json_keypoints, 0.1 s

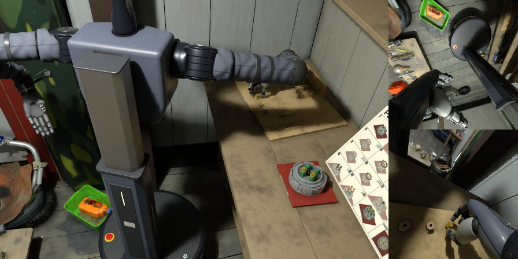R 483 -393 837, 0 0 -100, -4 100 0, 11, tips 15 28 124, 15 66 125, 6 44 74, -10 41 66, -21 39 60. L 11 376 912, -63 -77 -9, -1 -11 99, 96, tips 15 12 123, 21 -106 124, 4 -106 125, -13 -107 122, -28 -104 102. Base. Camera -802 -437 1798, 70 19 -69, 25 -97 -1
{"right": {"points": [483.3, -392.9, 957.4, 483.6, -408.6, 837.4, 482.4, -377.3, 837.4], "thumb": [15.2, 28.3, 124.0], "index": [14.9, 65.7, 125.4], "middle": [6.5, 43.7, 73.8], "ring": [-9.9, 40.6, 65.6], "little": [-21.1, 39.0, 59.6]}, "left": {"points": [86.3, 469.4, 922.6, 10.5, 370.3, 969.5, 11.8, 382.7, 854.2], "thumb": [15.1, 12.0, 123.1], "index": [21.1, -105.7, 124.2], "middle": [4.0, -106.2, 125.3], "ring": [-12.5, -106.9, 121.5], "little": [-28.1, -104.4, 102.2]}, "base": [0.0, 0.0, 0.000]}

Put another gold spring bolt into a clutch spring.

{"right": {"points": [483.3, -392.9, 957.6, 483.5, -406.2, 837.6, 482.4, -379.8, 837.6], "thumb": [15.2, 31.8, 124.0], "index": [15.9, 61.2, 125.4], "middle": [6.5, 44.1, 73.5], "ring": [-9.9, 40.6, 65.2], "little": [-20.9, 38.7, 59.6]}, "left": {"points": [86.2, 469.4, 922.6, 10.5, 370.3, 969.5, 11.7, 382.7, 854.1]}}
